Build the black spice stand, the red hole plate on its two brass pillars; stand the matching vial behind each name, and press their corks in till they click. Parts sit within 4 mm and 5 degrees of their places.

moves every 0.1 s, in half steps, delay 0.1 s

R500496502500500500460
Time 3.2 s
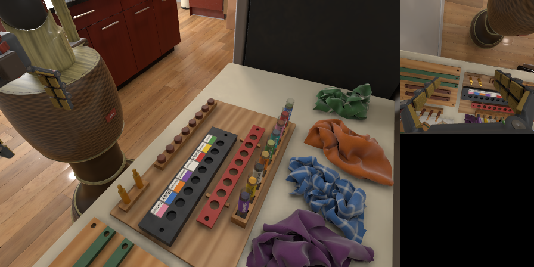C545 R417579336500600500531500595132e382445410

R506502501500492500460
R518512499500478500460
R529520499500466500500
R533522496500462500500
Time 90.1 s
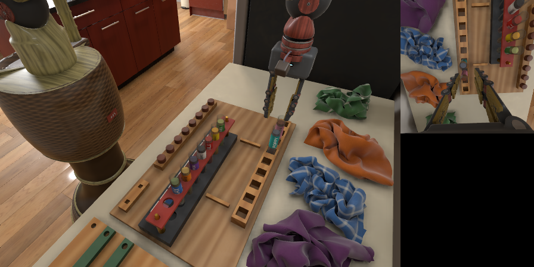C545 R552606376498600499414498550039e460494406

R509506508
hold
hold
hold
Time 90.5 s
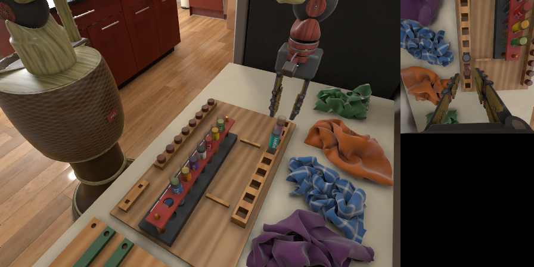C545 R556609379499600500414499550039e463497407

hold
hold
hold
R497496495
hold
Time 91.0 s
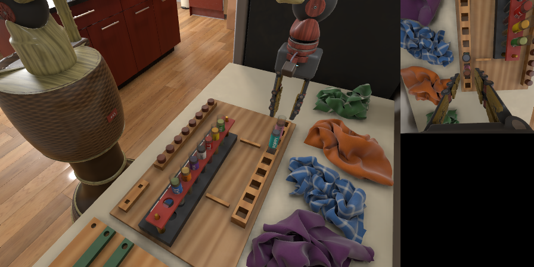C545 R556609379499600500414499550039e463497407

R497496495
hold
hold
R496522499
R496546499
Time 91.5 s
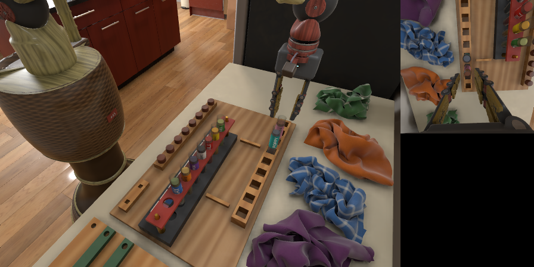C545 R556609378499600500414499550039e463497407

R496558499502500500500
R498544498502500498476
R498524498500500498500
R496508499
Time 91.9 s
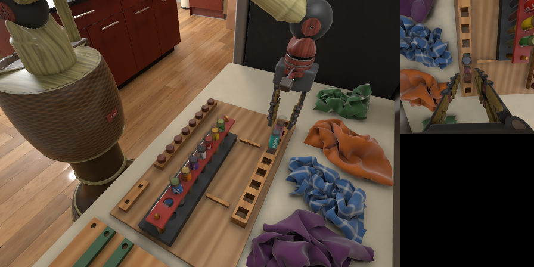C545 R556617378498600500414498550039e465503406

hold
hold
hold
hold
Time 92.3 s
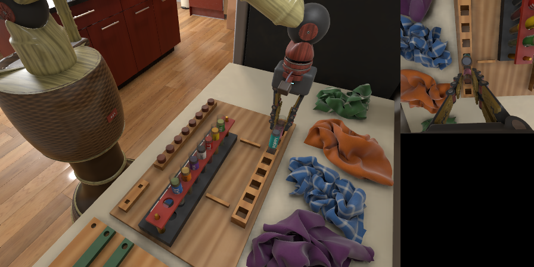C545 R556620378499600500414499550023e465503406

hold
hold
R496464499500500500490
R490430498
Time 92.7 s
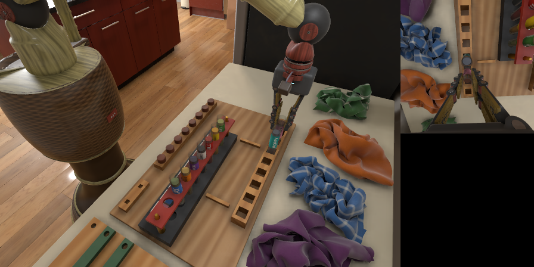C545 R556620378499600500414499550022e465503406

R467406492
R436416484
R416434462
R407452442
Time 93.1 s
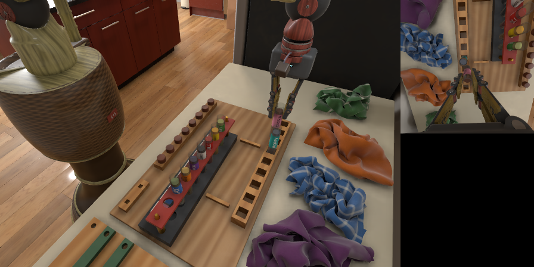C545 R550606377500600500414500550022e458491407

R408468426
R413476421
R416478417
R414480415
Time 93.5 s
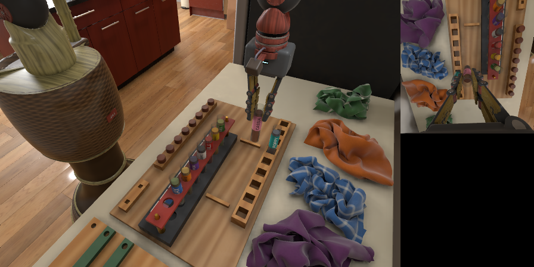C545 R535599366500600500414500550022e447479402

R414482413
R416482413
R416486415
R416488415500498502500
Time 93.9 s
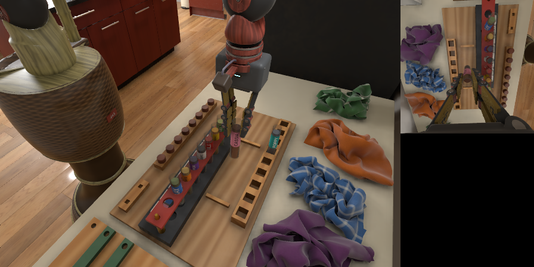C545 R516595347500600501414499550022e437474395

R414490417
R413492421
R408496426
R407496432
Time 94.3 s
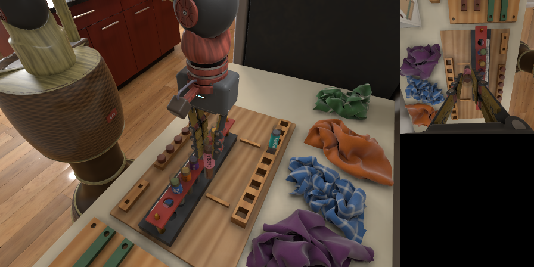C545 R499594330499600501413499549022e428471388

R408502448
R417508466
R437514486498500502500
R464516499
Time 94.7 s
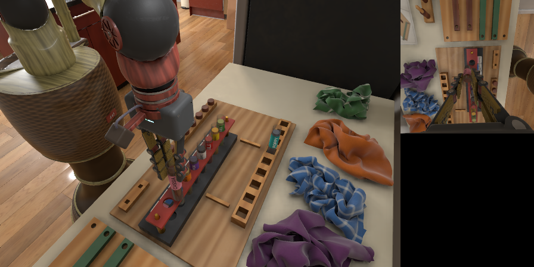C545 R482595319500600501413499549022e420469383

R485510505
hold
hold
hold
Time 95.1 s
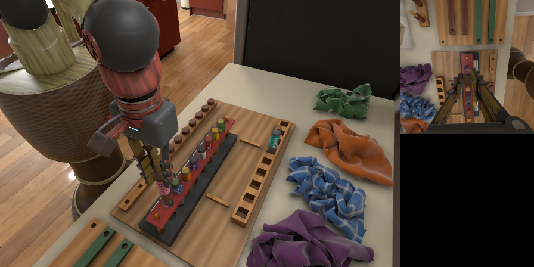C545 R477597319499600500413499549022e418469383

hold
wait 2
R499498506
R501498508
hold
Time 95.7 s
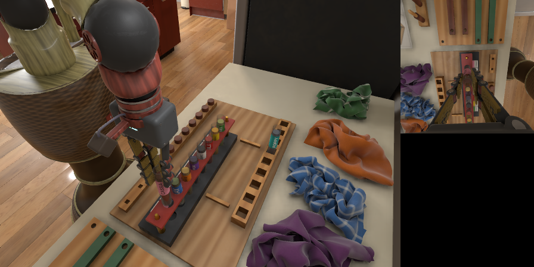C545 R477598319499600500413499550022e418469383

R499494504
hold
R498496502
hold
R498500502
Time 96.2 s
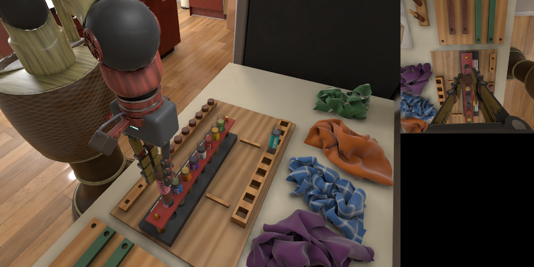C545 R477597319499600500413499549022e418468383

R498510502
R498526502
R500544502
R500560502
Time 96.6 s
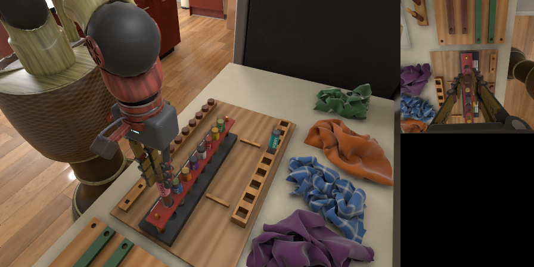C545 R477599319499600500413499549022e419470382

R500564502
R499558504
R499544504
R497528504
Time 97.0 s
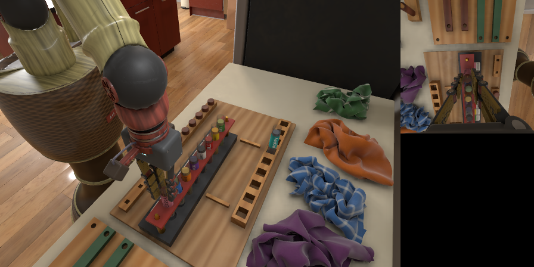C545 R477613319499600501413498549022e422476378

R498512502498500498517
R500502502
R499500504500500500500
R500496502
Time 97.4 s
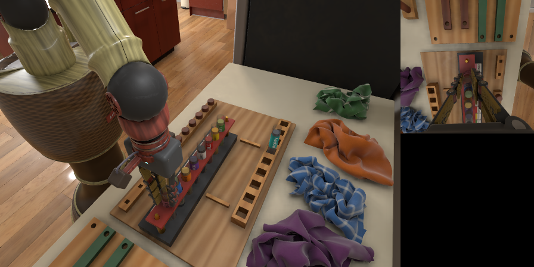C545 R477618319500600500413500549022e423478377

hold
hold
hold
hold
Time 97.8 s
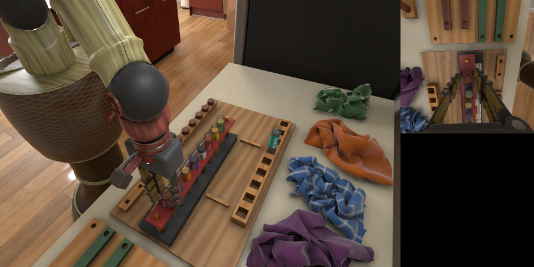C545 R477618319499600500413499549039e424478377

hold
hold
R500456502500500500497
R497418507498500498500
R489412537
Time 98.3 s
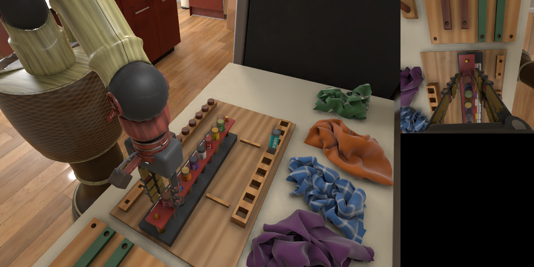C545 R477616319499600501413499549039e423477378

R476444575498500498500
R472474596
R473484599500500498500
R471496602500500498500
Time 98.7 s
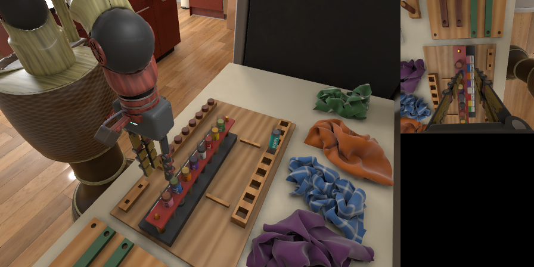C545 R474603330501600498413502550036e416466389

R469500600
R467506602500500498500
R469510600500502498500
R472526595500502498500
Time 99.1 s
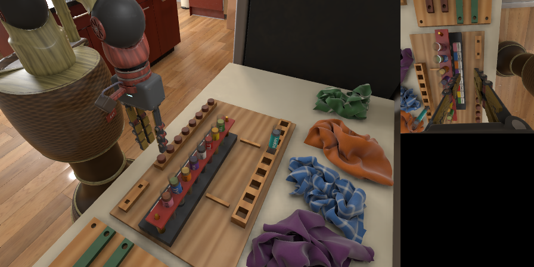C545 R468604350503600498413503550036e410459400

R477544579500500498500
R487572548500500498500
R497588518500500498500
R502590500500500498500
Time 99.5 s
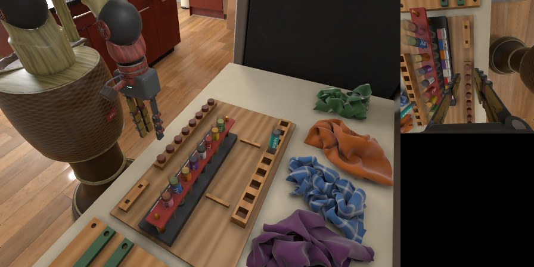C545 R464612366504600497414505550036e410459405

R501576496
R500552498
R498532502
R498512502
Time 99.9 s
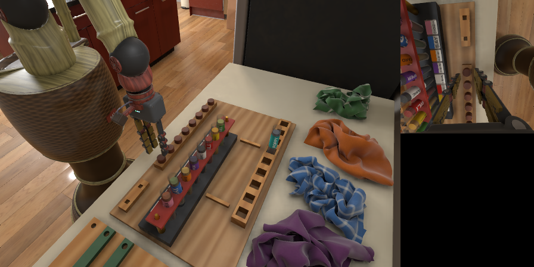C545 R464629366504600497414505550036e419468399

hold
hold
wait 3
R498498500
R498498498
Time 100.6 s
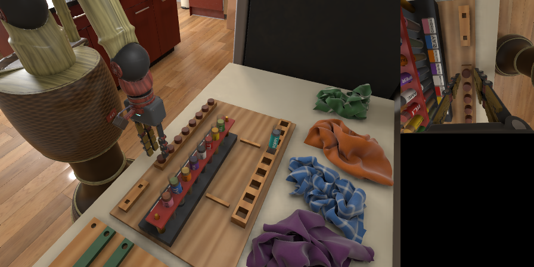C545 R464631366505600497414506550036e420469398

hold
hold
hold
R502508500
R504518499
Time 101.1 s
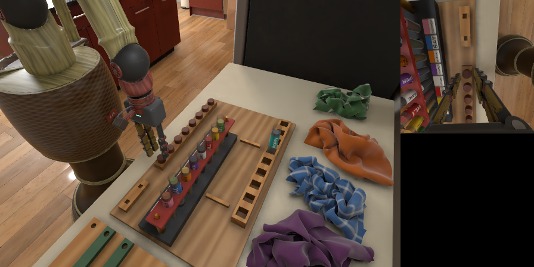C545 R464631365505600497414506550036e420470398

R504522499
R502518500500500500479
R500510500
hold
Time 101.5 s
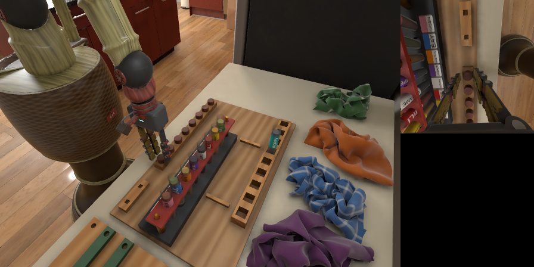C545 R465635365505600497414505550036e422473396

R498498500
hold
hold
hold
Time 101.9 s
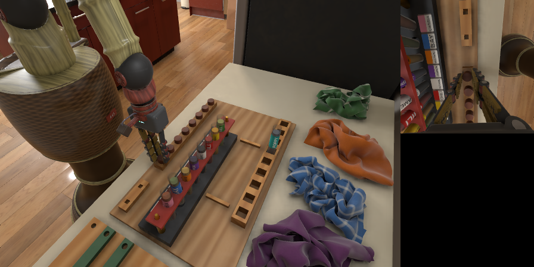C545 R465636365505600497414506550025e423473396

hold
R498478502
R494458499
R484436477
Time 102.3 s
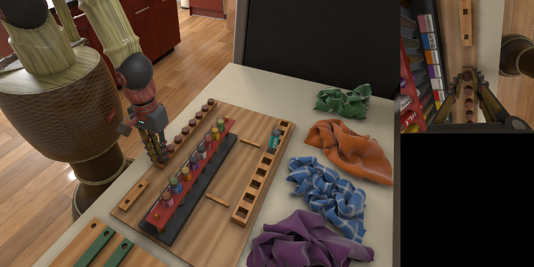C545 R465635365505600497414505550024e422473396

R468432453
R458434431
R454442420
R453446416
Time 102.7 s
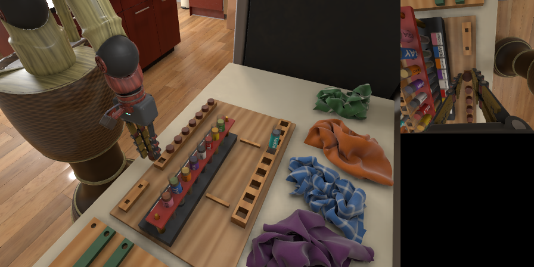C545 R460622357506600497414506550024e413465397

R452446418
R455438425
R463430434
R504426444
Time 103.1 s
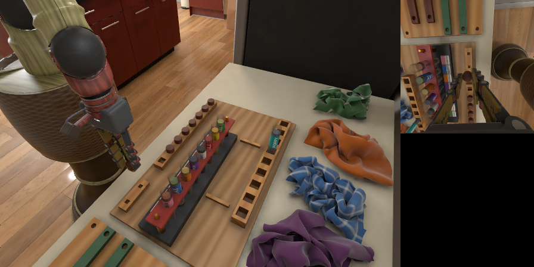C545 R451612341506600498414506550024e405461394

R550430452
R588450451500498502500
R601472448
R597494449
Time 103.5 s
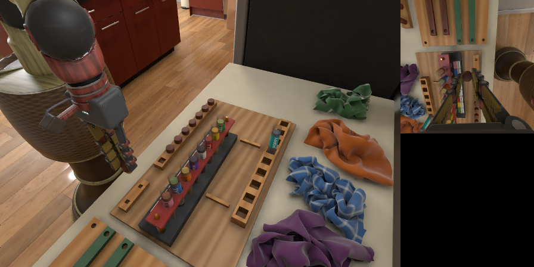C545 R458599330505600497414505550024e405460392

R582504454
R556510470
R534510484
R513506496
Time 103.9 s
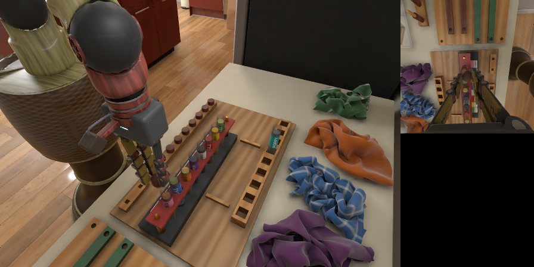C545 R475600320504600498413504550024e415467385

hold
hold
hold
hold
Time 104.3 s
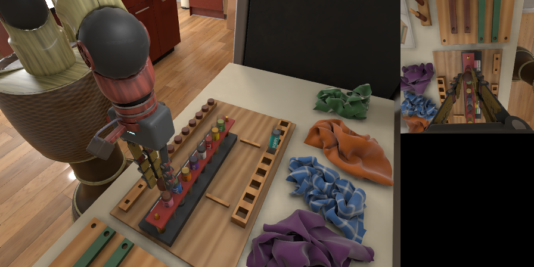C545 R477601319505600497413506550024e416468384

R498500502
R498502502
R498514502
R498522502
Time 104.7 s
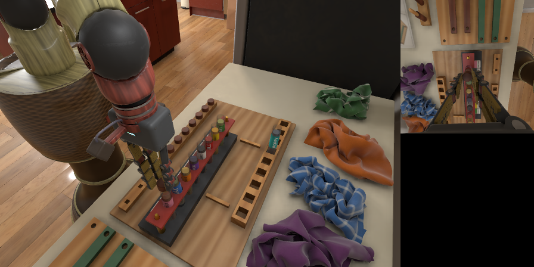C545 R477602319505600497413506550024e417469384

R497528504
R497524504
R495518505
R495522507
